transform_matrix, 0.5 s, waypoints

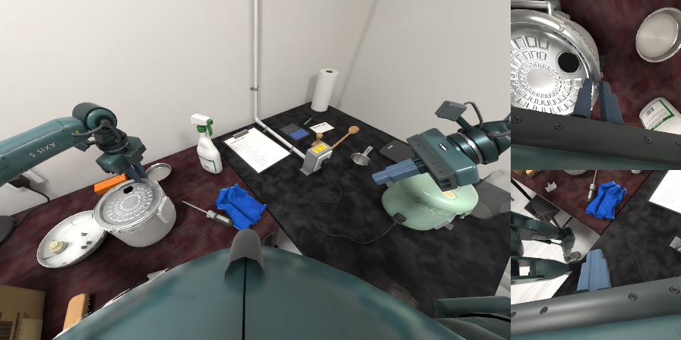R 336 -287 295, 11 70 -71, 99 -17 -1, 0. L 479 351 165, 0 1 -100, 97 -25 0, 12. Base. Head -2 47. Camera 109 -4 582, 68 -3 -74, -4 -100 0
right matrix: 0.124 0.986 0.113 0.336 0.697 -0.168 0.697 -0.287 0.706 -0.007 -0.708 0.295; gripper: 0.000
left matrix: 0.254 0.967 0.003 0.479 0.967 -0.254 0.008 0.351 0.008 0.001 -1.000 0.165; gripper: 0.012
base: 0.000 0.000 0.000
head: -0.044 0.827

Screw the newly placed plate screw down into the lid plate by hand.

right matrix: 0.124 0.986 0.114 0.336 0.697 -0.168 0.697 -0.287 0.706 -0.007 -0.708 0.296; gripper: 0.003
left matrix: -0.691 0.722 0.007 0.479 0.722 0.691 0.013 0.351 0.005 0.014 -1.000 0.165
